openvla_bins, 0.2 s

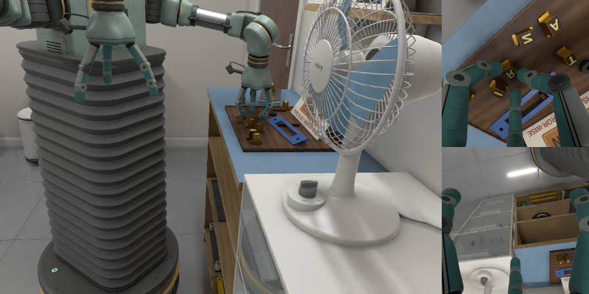R -221 -124 716, -5 91 41, 55 -31 77, 142, tips 0 -82 147, 71 41 147, -71 41 147. L 98 -110 1063, -5 83 56, 2 -56 83, 30, tips 0 12 146, 25 -14 147, -25 -14 147. Base. Camera 391, 5 -91 -41

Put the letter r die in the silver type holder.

128 128 128 128 128 128 255 128 128 128 128 128 128 128 128 128 127 138 135 128 124 126 54 128 128 128 128 128 128 128 128 128 128 128 128
